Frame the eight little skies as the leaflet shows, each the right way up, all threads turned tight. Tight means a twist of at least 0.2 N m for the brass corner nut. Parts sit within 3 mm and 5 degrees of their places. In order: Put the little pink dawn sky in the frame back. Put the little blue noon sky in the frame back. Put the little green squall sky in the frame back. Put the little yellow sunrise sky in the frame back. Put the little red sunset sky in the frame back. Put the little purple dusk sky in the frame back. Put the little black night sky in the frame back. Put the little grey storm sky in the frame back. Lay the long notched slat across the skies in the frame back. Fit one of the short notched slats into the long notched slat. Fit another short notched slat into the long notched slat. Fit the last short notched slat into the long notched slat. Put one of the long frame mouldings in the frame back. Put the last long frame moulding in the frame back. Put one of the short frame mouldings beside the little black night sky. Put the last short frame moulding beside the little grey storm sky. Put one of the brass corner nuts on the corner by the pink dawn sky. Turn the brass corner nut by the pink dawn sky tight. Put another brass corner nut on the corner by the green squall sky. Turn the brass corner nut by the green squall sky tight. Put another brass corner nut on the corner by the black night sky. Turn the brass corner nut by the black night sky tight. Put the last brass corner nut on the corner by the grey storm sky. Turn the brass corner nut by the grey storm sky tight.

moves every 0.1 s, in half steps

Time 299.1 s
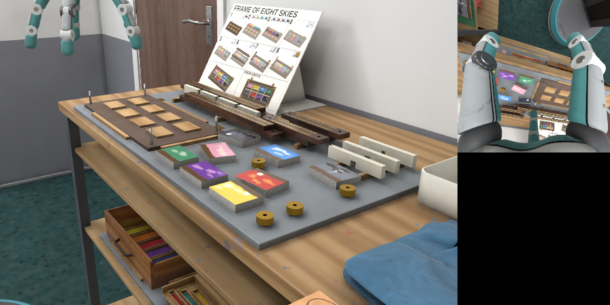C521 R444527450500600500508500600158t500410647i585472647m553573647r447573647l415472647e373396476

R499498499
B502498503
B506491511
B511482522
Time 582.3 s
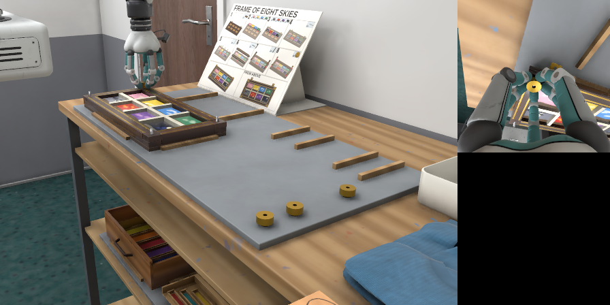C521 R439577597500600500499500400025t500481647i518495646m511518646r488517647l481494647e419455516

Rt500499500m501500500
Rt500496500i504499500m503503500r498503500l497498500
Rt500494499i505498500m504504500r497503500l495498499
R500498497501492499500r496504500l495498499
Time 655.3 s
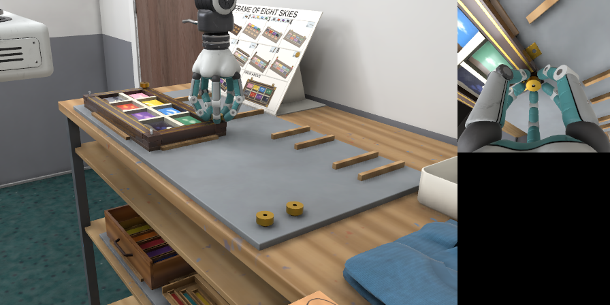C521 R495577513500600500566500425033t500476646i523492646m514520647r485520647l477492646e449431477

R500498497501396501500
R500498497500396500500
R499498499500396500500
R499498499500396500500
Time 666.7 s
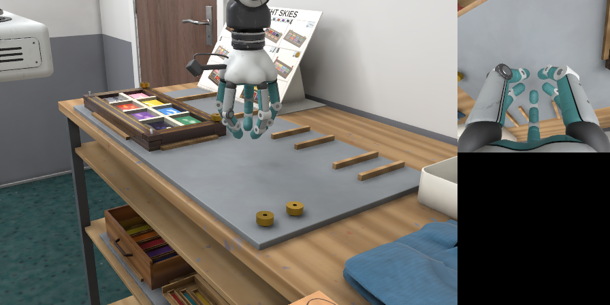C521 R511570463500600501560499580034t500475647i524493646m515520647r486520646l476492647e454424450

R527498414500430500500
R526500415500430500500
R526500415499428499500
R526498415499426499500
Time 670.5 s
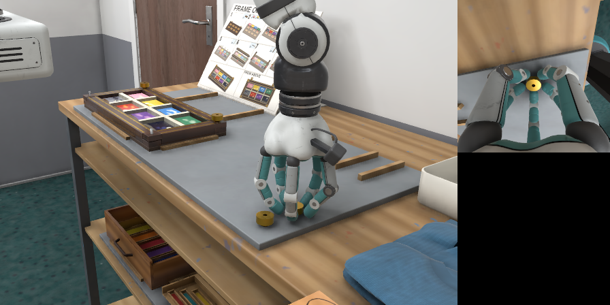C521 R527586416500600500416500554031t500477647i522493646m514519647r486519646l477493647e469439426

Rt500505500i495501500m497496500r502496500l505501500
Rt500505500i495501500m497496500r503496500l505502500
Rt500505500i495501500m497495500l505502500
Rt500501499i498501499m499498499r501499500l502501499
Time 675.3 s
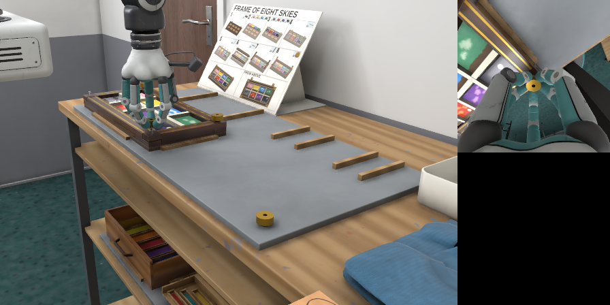C521 R461574490500600500412500452020t500482646i518494646m510514646r489514646l482494646e433416467

R500510497t500510495i486502493m492489494r508492495
R499510499
R499510499
R500508497
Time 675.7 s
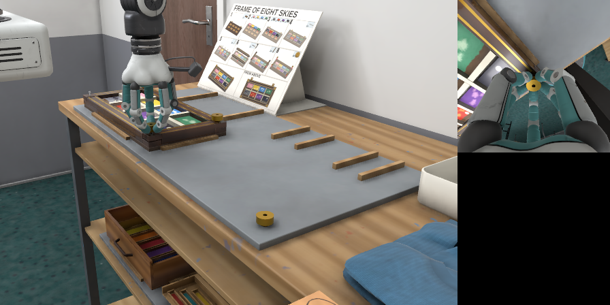C521 R460576490500600500412500452020t500482646i518494646m511514647r489515646l482494646e435417469

R500504497
R501502499
hold
hold
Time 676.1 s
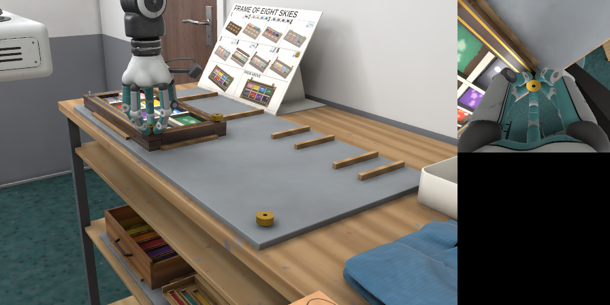C521 R461577490500600500412500452020t500482646i518494646m511514647r489515646l482494646e436418469

R500500497501544499500t500512493i483504490m490487490r510489491l517502491
R500500497501586499500t500518490i476506485m485480484r515482486l525505485
R500500497500602500500t500519488i474507483m484479482r515481484l526505483
R500500497500604500500
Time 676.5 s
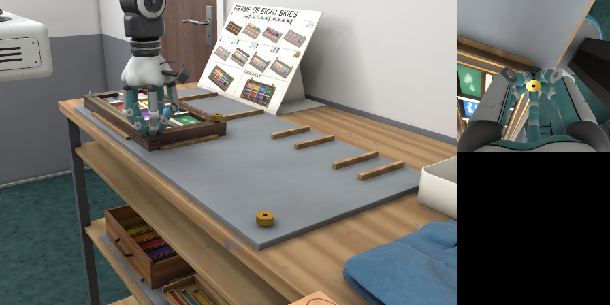C521 R460577490500600500401500510019t500483646i517494646m511514646r489514645l482494646e436418469

R500500497500606500500r515481485
R500500497500604500500m484480484
R500500497500604500500
R499500499500604500500
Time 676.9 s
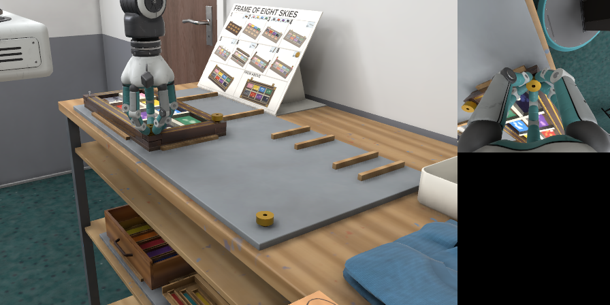C521 R460577490500600499437501577019t500482646i517494646m510514646r489514645l482494646e436418469

R499500499501606501500
R500500497501606499500
R500500497500604500500
R499500499500604500500
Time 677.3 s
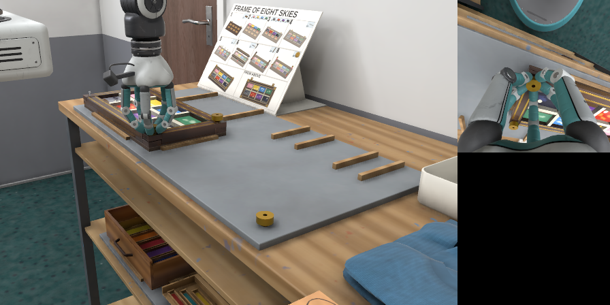C521 R460577490500600500510500600019t500482646i517494646m511513646r489514645l482494646e436418469

R499500499500604500500l526504484
R499498499501604499500
R499500499501604499500
R499500499500604500500
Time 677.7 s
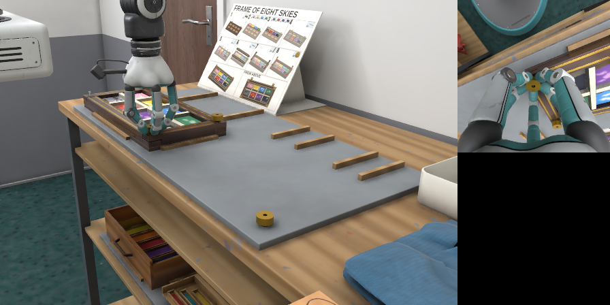C521 R460577490500600500577500564019t500482646i517494646m510514646r489514645l482494646e436418469

R499498499501604501500
R499500499501604501500
R499500499500606500500
R499498499500606500500
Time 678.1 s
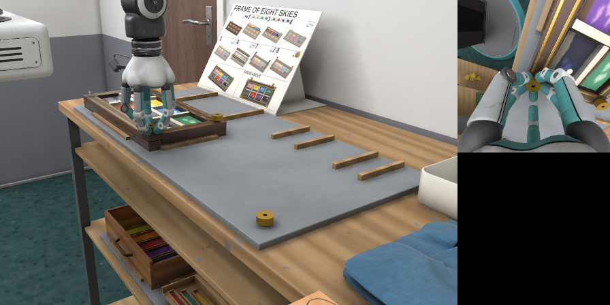C521 R461577490500600500600500491019t500483646i517495646m510514646r489514646l482494646e436418469

R499500499500604500500i475506484r516482485l527503484
R499500499500604500500
R499498499500604500500
R499500499501604499500
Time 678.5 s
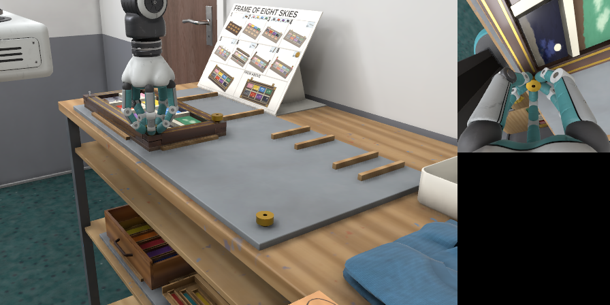C521 R461577490500600500565500424019t500483646i517495646m510514646r489514645l482494646e436418469

R500500500501604499500
R500500500500604500500
R500500500500604500500
R500500500500604500500t500511495i485503492m490489492r509489493l516502492
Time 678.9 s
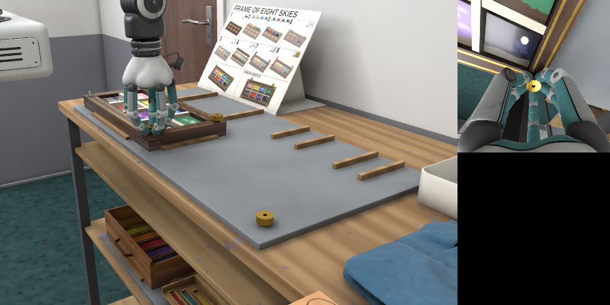C521 R461577490500600500493500400019t500483646i517495646m510514646r489514646l483494646e436418469

R500500500500604500500t500501499i498500499m499499499r501499499l502500499
R500500500500596500500t500499500i501500500m500501500r499500500l499500500
R500500500500558500500r499500500
Rt500499500m500500499r499500500l500499500
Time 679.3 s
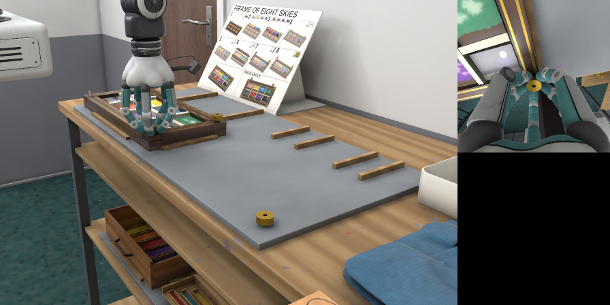C521 R461577490500600500442500419023t500481646i519494646m512516647r488516646l481494647e436418469

Ri500500499l499499500
R500500497501500499500t500496499i503499499m501503499r498503499l497498499
Rr498503499l496498499
Rt500497500i503498500m501503500r498503499l497499500
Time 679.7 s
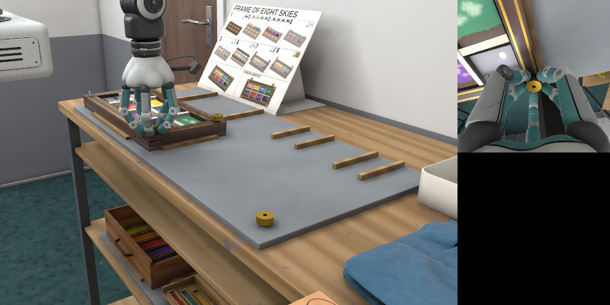C521 R461577490501600500442501419029t500478645i521493645m513518646r486518645l478493646e436418469

R500498497500490500500i502499501m502502501
R500498497500452500500t500499501r500501501
R499498499500416500500
R499498499500398500500
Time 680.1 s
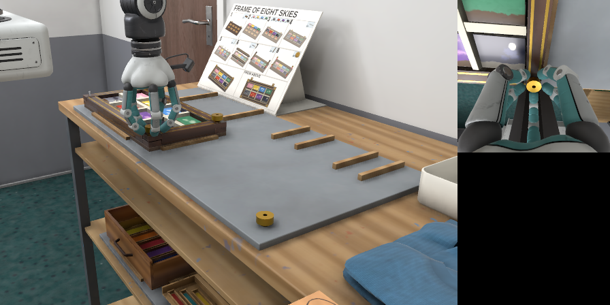C521 R461577491500600500481500402032t500476646i523492646m514519647r486520646l477493646e436418469

R499498499500396500500t500499500
R500498497500396500500
R500498497500396500500
R500498497500396500500
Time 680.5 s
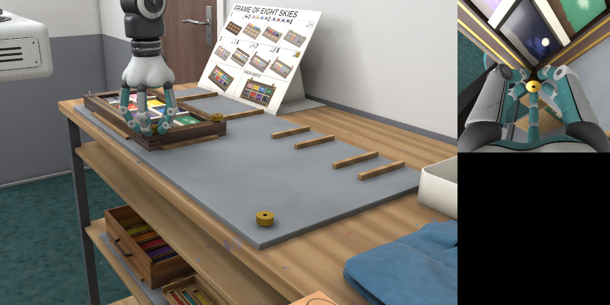C521 R461577491500600500555500417032t500476646i523492646m514519647r486519646l477493646e436418469

R497498497500396500500
R497498497500396500500
R500500497500396500500
R500500497500396500500
